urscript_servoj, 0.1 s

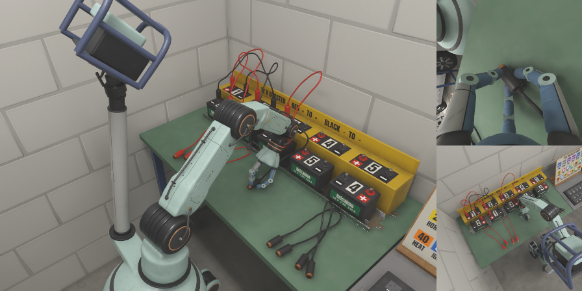R joints -9 36 81 4 91 8, 393 90 19, -64 -1 -77, 77 1 -64, 24, tips 0 -21 146, 17 9 145, -18 9 146. Torso joints 126. Base. Camera -265 -626 949, 45 65 -61, 80 -60 -5
servoj([-0.1609, 0.6202, 1.4157, 0.0670, 1.5839, 0.1348])
rq_move(212)
set_thumb([0.000, -0.021, 0.146])
set_index([0.017, 0.009, 0.145])
set_middle([-0.018, 0.009, 0.146])
set_torso([0.126])
set_base([0.000, 0.000, 0.0000])

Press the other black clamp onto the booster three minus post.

servoj([-0.1617, 0.6172, 1.4225, 0.0671, 1.5703, 0.1343])
rq_move(239)
set_thumb([0.000, -0.008, 0.141])
set_index([0.006, 0.003, 0.140])
set_middle([-0.005, 0.002, 0.139])
